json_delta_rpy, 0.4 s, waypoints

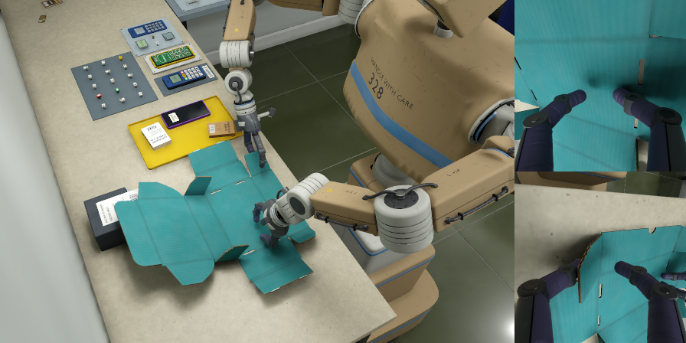R 348 -194 37, 0 53 -85, 0 85 53, 33, tips 0 -25 146, 0 25 146. L 439 6 28, 13 -42 -90, 6 91 -41, 31, tips 0 23 146, 0 -24 146. Base. Camera 747 568 1053, -29 -56 -78, -90 44 2

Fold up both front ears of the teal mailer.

{"right": {"position": {"x": 2.5, "y": 3.4, "z": 30.3}, "thumb": {"thumb_x": 0.0, "thumb_y": -0.1, "thumb_z": -0.2}, "index": {"index_x": 0.0, "index_y": 0.2, "index_z": -0.1}}, "left": {"position": {"x": -0.7, "y": 1.2, "z": -5.7}, "rotation": {"roll": -0.1, "pitch": 0.1, "yaw": 0.0}, "grip": 0.37, "thumb": {"thumb_x": 0.0, "thumb_y": 16.0, "thumb_z": 3.0}, "index": {"index_x": 0.0, "index_y": -0.3, "index_z": 0.1}}}
